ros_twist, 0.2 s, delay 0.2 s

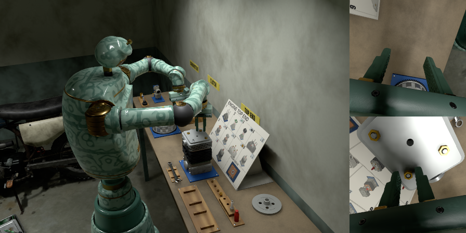R 460 55 209, 0 0 -100, -99 14 0, 24. L 370 251 207, 7 -20 -98, -97 -26 -1, 56. Base. Camera 380 -1330 976, -3 89 -45, 100 0 -6

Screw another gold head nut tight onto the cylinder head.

right_twist: {linear: {x: -0.002, y: -0.004, z: -0.004}, angular: {x: 0.00, y: 0.00, z: 2.24}}
right_gripper: {position: 0.024}
left_twist: {linear: {x: 0.000, y: 0.000, z: 0.000}, angular: {x: 0.00, y: 0.00, z: 0.00}}
left_gripper: {position: 0.056}
cmd_vel: {linear: {x: 0.000, y: 0.000}, angular: {z: 0.00}}
